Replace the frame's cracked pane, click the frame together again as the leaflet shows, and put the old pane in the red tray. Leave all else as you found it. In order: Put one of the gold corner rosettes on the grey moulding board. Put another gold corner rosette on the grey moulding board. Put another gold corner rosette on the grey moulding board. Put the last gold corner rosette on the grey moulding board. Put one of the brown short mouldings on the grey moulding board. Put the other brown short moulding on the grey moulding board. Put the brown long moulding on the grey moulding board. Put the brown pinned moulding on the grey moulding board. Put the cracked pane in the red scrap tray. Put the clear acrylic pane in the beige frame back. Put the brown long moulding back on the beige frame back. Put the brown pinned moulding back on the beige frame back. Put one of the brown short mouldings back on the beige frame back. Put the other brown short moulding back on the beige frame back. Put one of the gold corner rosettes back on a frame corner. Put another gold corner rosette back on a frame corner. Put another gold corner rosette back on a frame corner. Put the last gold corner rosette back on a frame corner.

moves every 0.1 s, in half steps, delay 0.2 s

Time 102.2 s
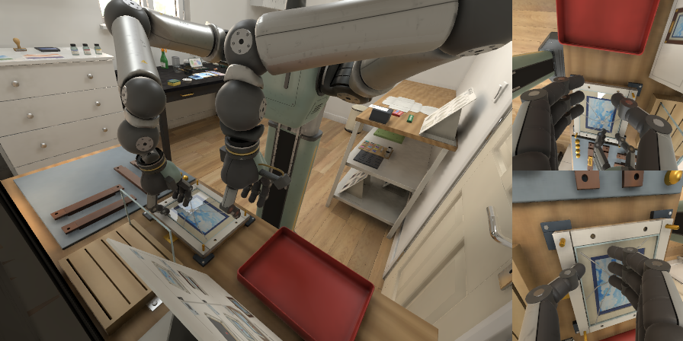C533 R454610370515597520558475577030t500475645i523522646m500522646r477522647e422509420 L503584347510598514441517421035t500528645i523474646m500475647r477474647e566488337

Rt500505499
Rt500505499
Rt500506499
R503502508 L494498502502500499500
R504500509 L487498499505500494500e467492506
R504496509 L482498498507500493500e455488510
R504492509500500500500t500507498 L478496496508500494500e456488511
R504486509497500502500t500508498 L479496498508500494500
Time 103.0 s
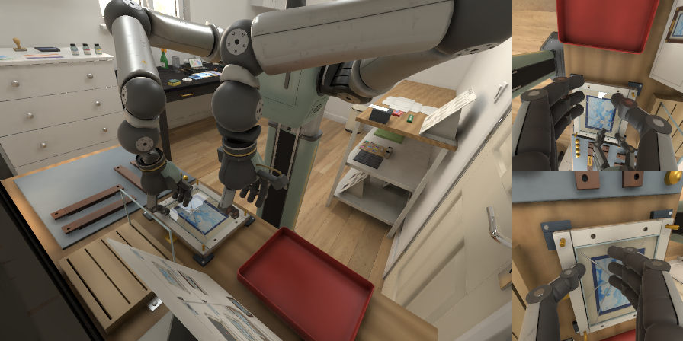C533 R454610370515597520558475577030t500474646i523522646m500522646r477522647e422509421 L501584346513598517441521422035t500528645i523474646m500475647r477474647e561487338

R506480508495500503500 L482496498508500494500
R507476510493500505500t500509497 L482498498508500494500
R508474514492500506500 L482498498508500494500
R509470516490500507500t500510497 L477498502508500494500
